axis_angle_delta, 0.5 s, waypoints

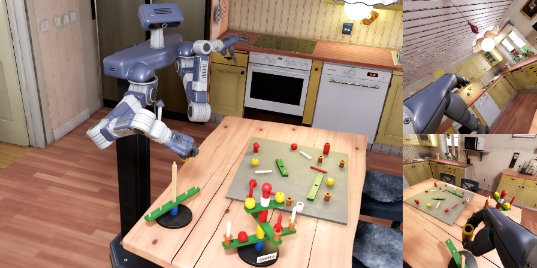R 410 -453 304, -12 52 -85, 97 25 1, 22, tips 15 28 124, 24 64 126, 6 65 124, -10 43 56, -22 42 51. L 339 299 479, 38 66 -64, -33 -55 -77, 96, tips 15 12 123, 21 -106 124, 4 -106 125, -13 -107 122, -28 -104 102. Base. Camera 984 -1628 1063, -35 81 -46, 91 42 4

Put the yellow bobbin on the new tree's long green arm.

right position: -3.7 -1.0 -1.0; rotation: -0.96 -0.12 0.25 1.8; gripper: 0.7; thumb: 0.3 1.9 -0.6; index: -0.2 -1.1 -0.3; middle: 0.0 -0.7 -0.3; ring: 0.0 0.0 0.0; little: 0.1 0.0 0.0
left position: -0.1 0.0 0.0
base: 0.0 0.0 0.0
